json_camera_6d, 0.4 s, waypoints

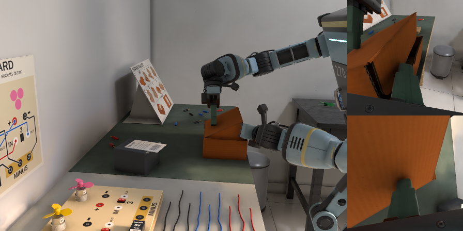R 149 25 1219, -2 96 -30, -11 -30 -95, 0. L 257 56 1175, -18 -5 98, 96 22 18, 0. Base. Camera 1232, 1 -96 -26
{"right": {"position": [0.149, 0.025, 1.219], "rotation": [0.993, -0.019, -0.114, -0.114, -0.295, -0.949], "gripper": 0.000}, "left": {"position": [0.257, 0.056, 1.175], "rotation": [0.229, -0.973, -0.005, 0.957, 0.224, 0.184], "gripper": 0.000}, "base": [0.000, 0.000, 0.000]}

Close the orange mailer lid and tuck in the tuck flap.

{"right": {"position": [0.152, 0.038, 1.222], "rotation": [0.994, 0.051, -0.097, -0.078, -0.287, -0.955], "gripper": 0.000}, "left": {"position": [0.273, 0.055, 1.166], "rotation": [0.204, -0.979, -0.005, 0.964, 0.200, 0.177], "gripper": 0.000}, "base": [0.000, 0.000, 0.000]}
